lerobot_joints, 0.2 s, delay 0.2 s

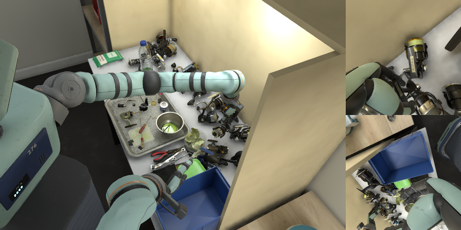R joints 89 36 -49 103 -117 75 -1, 503 113 335, 36 93 -10, -21 -2 -98, 54, tips 13 6 105, 18 73 105, 3 73 105. L joints 48 58 -8 64 90 -122 93, 552 502 98, -26 -38 -88, -49 -73 47, 18, tips 13 -24 103, 13 -72 107, 6 -38 53. Torso joints 191. Camera 587 -221 921, -22 63 -75, 94 33 0
{"right_j1.pos": 89.2, "right_j2.pos": 36.4, "right_j3.pos": -48.6, "right_j4.pos": 103.1, "right_j5.pos": -116.9, "right_j6.pos": 75.4, "right_j7.pos": -0.5, "right_grip.pos": 67, "right_thumb_x.pos": 12.7, "right_thumb_y.pos": 5.8, "right_thumb_z.pos": 104.7, "right_index_x.pos": 17.7, "right_index_y.pos": 72.6, "right_index_z.pos": 105.2, "right_middle_x.pos": 3.5, "right_middle_y.pos": 72.8, "right_middle_z.pos": 105.4, "left_j1.pos": 48.1, "left_j2.pos": 57.9, "left_j3.pos": -8.1, "left_j4.pos": 64.3, "left_j5.pos": 89.6, "left_j6.pos": -122.2, "left_j7.pos": 93.0, "left_grip.pos": 22, "left_thumb_x.pos": 12.8, "left_thumb_y.pos": -24.4, "left_thumb_z.pos": 103.1, "left_index_x.pos": 13.2, "left_index_y.pos": -72.3, "left_index_z.pos": 106.5, "left_middle_x.pos": 5.6, "left_middle_y.pos": -37.5, "left_middle_z.pos": 52.9, "t1.pos": 190.5}

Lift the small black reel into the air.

{"right_j1.pos": 89.2, "right_j2.pos": 36.4, "right_j3.pos": -48.6, "right_j4.pos": 103.2, "right_j5.pos": -117.0, "right_j6.pos": 75.4, "right_j7.pos": -0.5, "right_grip.pos": 68, "right_thumb_x.pos": 12.8, "right_thumb_y.pos": 5.5, "right_thumb_z.pos": 104.6, "right_index_x.pos": 17.7, "right_index_y.pos": 73.2, "right_index_z.pos": 105.0, "right_middle_x.pos": 3.5, "right_middle_y.pos": 72.6, "right_middle_z.pos": 105.3, "left_j1.pos": 50.7, "left_j2.pos": 61.0, "left_j3.pos": -7.5, "left_j4.pos": 68.1, "left_j5.pos": 98.2, "left_j6.pos": -130.1, "left_j7.pos": 87.4, "left_grip.pos": 3, "left_thumb_x.pos": 13.0, "left_thumb_y.pos": -29.7, "left_thumb_z.pos": 102.0, "left_index_x.pos": 13.1, "left_index_y.pos": -68.0, "left_index_z.pos": 107.0, "left_middle_x.pos": 5.6, "left_middle_y.pos": -37.6, "left_middle_z.pos": 52.8, "t1.pos": 190.6}
